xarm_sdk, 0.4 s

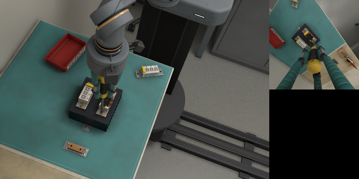R 571 -78 1041, -1 0 -100, -1 100 0, 28. Base. Camera 1113 77 1915, -55 -7 -83, -33 93 14
arm.set_servo_cartesian([570.7, -78.5, 1041.1, 179.8, -0.5, -179.7])
arm.set_gripper_position(188)
base.move(0.0, 0.0, 0.0)

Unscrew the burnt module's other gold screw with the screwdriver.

arm.set_servo_cartesian([566.9, -77.7, 1041.0, 180.3, -0.4, -228.7])
arm.set_gripper_position(131)
